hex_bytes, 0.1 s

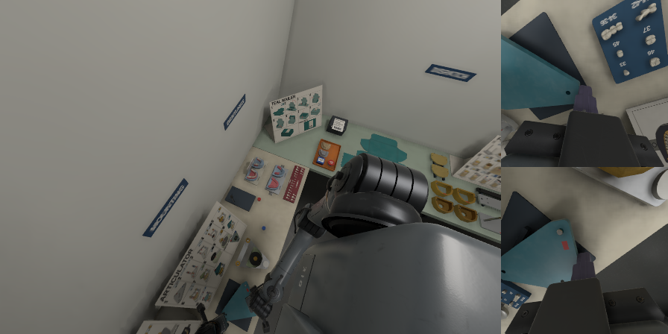R 23 983 -156, -7 100 -4, 88 8 47, 0. L -133 981 -240, 8 100 3, -88 8 -47, 0. Base. Camera 1018, 0 88 48, 100 0 0

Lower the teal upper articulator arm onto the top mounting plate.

8037F3774800800800FFA7F97F0770800800800FEF800800800
